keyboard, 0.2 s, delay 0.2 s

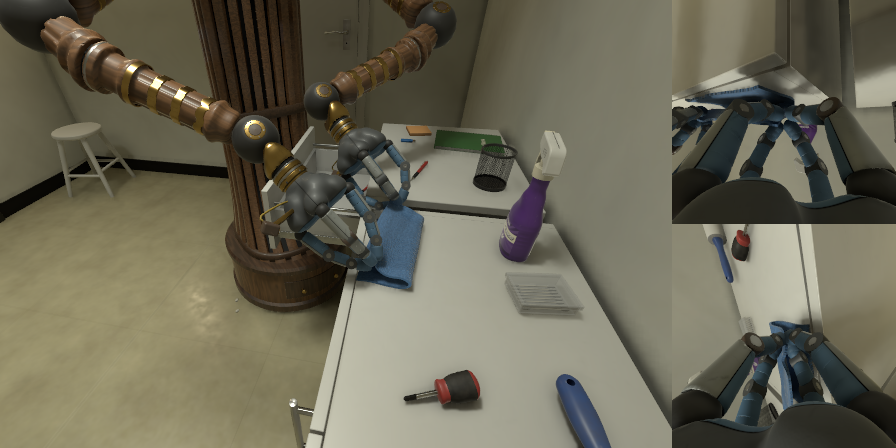R 53 380 424, 69 59 -43, 1 58 82, 0, tips 0 -7 179, 11 0 181, 3 11 182, -12 -3 181. L 129 375 600, 58 59 -57, 20 57 80, 12, tips 0 16 175, 14 1 174, -1 -16 174, -12 0 173. Camera 1223, 0 59 81, 100 1 0

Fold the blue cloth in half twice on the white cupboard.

L> d5 r1 w13 e1 z17 index -4 0 -2 middle -1 4 -2 ring 2 0 0
